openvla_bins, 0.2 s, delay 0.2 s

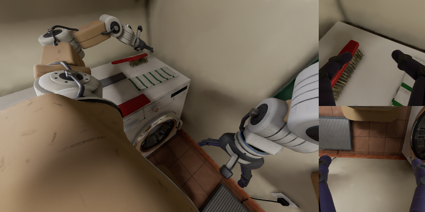R 195 180 346, 0 65 76, -61 -60 51, 126, tips 0 -74 146, 0 74 147. L -88 -382 722, 32 -19 93, 92 31 -25, 64, tips 0 41 146, 0 -40 147. Camera 427, 0 -65 -76

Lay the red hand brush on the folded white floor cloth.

128 128 128 128 128 128 255 128 128 128 128 128 128 110 126 129 130 141 142 130 128 128 128 128 128 128
